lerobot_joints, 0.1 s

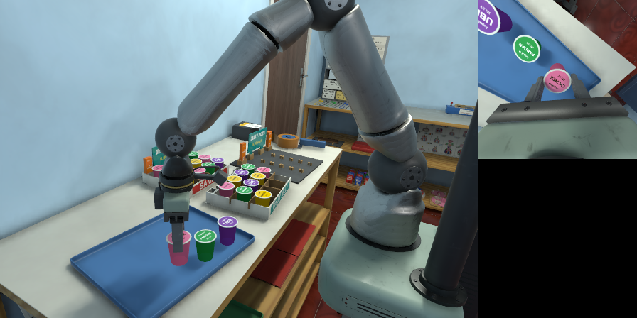R joints -36 28 1 112 -1 40 2, 419 284 865, 1 0 -100, -59 81 0, 53. Torso joints 469. Base. Camera 49 720 1262, 44 -83 -35, -87 -48 4
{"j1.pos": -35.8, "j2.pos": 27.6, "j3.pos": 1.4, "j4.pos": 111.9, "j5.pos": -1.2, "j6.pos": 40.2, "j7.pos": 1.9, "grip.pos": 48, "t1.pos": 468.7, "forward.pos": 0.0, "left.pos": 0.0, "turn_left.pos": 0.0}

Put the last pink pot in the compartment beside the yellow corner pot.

{"j1.pos": -33.3, "j2.pos": 21.4, "j3.pos": 1.5, "j4.pos": 113.3, "j5.pos": -1.0, "j6.pos": 45.1, "j7.pos": -0.7, "grip.pos": 36, "t1.pos": 468.7, "forward.pos": 0.0, "left.pos": -0.2, "turn_left.pos": 0.0}
